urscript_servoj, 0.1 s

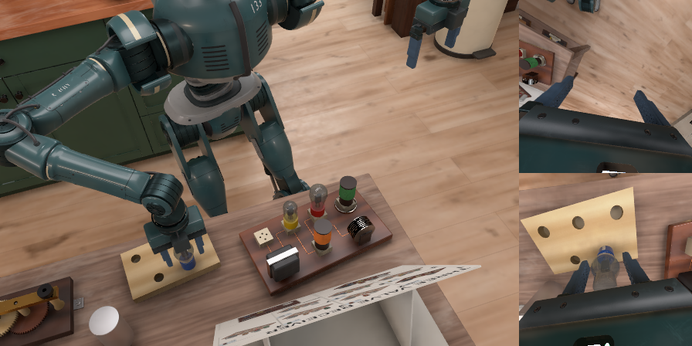R joints 103 70 -116 114 -92 76 -128, 396 -335 68, -1 -1 -100, 16 99 -1, 60. L joints 119 64 -95 103 -72 107 -139, 412 328 294, 0 0 -100, 0 100 0, 110. Torso joints 378. Base. Camera 922 -418 884, -57 31 -76, 55 83 -7
servoj([1.7992, 1.2246, -2.0314, 1.9836, -1.6019, 1.3309, -2.2321]) # right
rq_move(116) # right
servoj([2.0822, 1.1218, -1.6655, 1.7978, -1.2650, 1.8751, -2.4289]) # left
rq_move(0) # left
set_torso([0.378])
set_base([0.000, 0.000, 0.0000])

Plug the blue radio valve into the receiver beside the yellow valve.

servoj([1.7983, 1.2256, -2.0304, 1.9871, -1.6033, 1.3313, -2.2292]) # right
rq_move(208) # right
